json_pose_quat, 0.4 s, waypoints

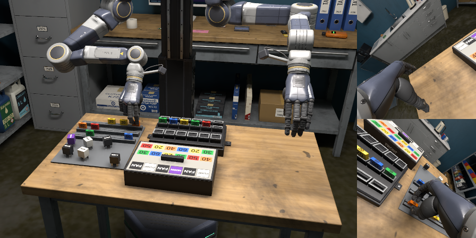R 356 -66 929, 0 0 -100, 100 2 0, 15, tips 15 31 124, 24 61 125, 6 61 125, -10 40 66, -21 39 60. L 548 455 1071, 0 -1 -100, -100 -1 0, 96, tips 15 12 123, 21 -106 124, 4 -106 125, -13 -107 122, -28 -104 102. Base. Camera 1526 317 1566, -87 -16 -46, -19 98 0
{"right": {"position": [0.356, -0.066, 0.929], "rotation": [0.001, 0.700, 0.714, 0.000], "gripper": 0.015, "thumb": [0.015, 0.031, 0.124], "index": [0.024, 0.061, 0.125], "middle": [0.006, 0.061, 0.125], "ring": [-0.010, 0.040, 0.066], "little": [-0.021, 0.039, 0.060]}, "left": {"position": [0.548, 0.455, 1.071], "rotation": [0.004, 0.712, -0.702, 0.001], "gripper": 0.096, "thumb": [0.015, 0.012, 0.123], "index": [0.021, -0.106, 0.124], "middle": [0.004, -0.106, 0.125], "ring": [-0.013, -0.107, 0.122], "little": [-0.028, -0.104, 0.102]}, "base": [0.000, 0.000, 0.000]}

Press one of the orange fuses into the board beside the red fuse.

{"right": {"position": [0.356, -0.066, 0.921], "gripper": 0.000, "thumb": [0.015, 0.038, 0.124], "index": [0.024, 0.053, 0.125], "middle": [0.006, 0.053, 0.125]}}
